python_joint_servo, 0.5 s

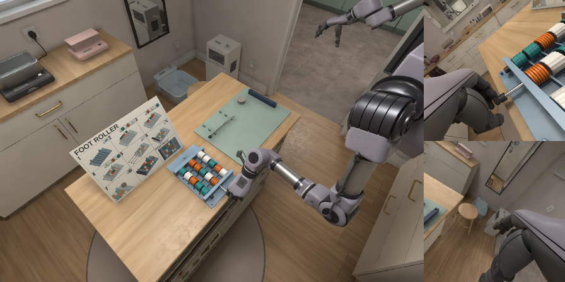R joints -30 114 127 40 -34 81, 487 -386 1201, 0 0 -100, 100 0 0, 96, tips 15 -12 123, 26 105 124, 5 106 125, -16 106 122, -40 102 103. L joints -20 8 103 -29 -90 103, 258 421 885, 0 0 -100, 15 -99 0, 16, tips 15 -31 124, 22 -62 125, 5 -62 125, -11 -40 66, -27 -38 59. Torso joints 781. Base. Camera 11 747 1837, 45 -37 -81, -63 -78 0
right.servo_j([-0.528, 1.988, 2.211, 0.693, -0.586, 1.413])
right.gripper.move(0.096)
right.move_thumb(0.015, -0.012, 0.123)
right.move_index(0.026, 0.105, 0.124)
right.move_middle(0.005, 0.106, 0.125)
right.move_ring(-0.016, 0.106, 0.122)
right.move_little(-0.040, 0.102, 0.103)
left.servo_j([-0.356, 0.139, 1.796, -0.503, -1.572, 1.795])
left.gripper.move(0.016)
left.move_thumb(0.015, -0.031, 0.124)
left.move_index(0.022, -0.062, 0.125)
left.move_middle(0.005, -0.062, 0.125)
left.move_ring(-0.011, -0.040, 0.066)
left.move_little(-0.027, -0.038, 0.059)
torso.move(0.781)
base.move(0.000, 0.000, 0.000)

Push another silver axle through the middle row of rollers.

left.servo_j([-0.250, 0.145, 1.713, -0.495, -1.584, 1.773])
left.move_middle(0.005, -0.062, 0.126)
left.move_ring(-0.012, -0.040, 0.065)
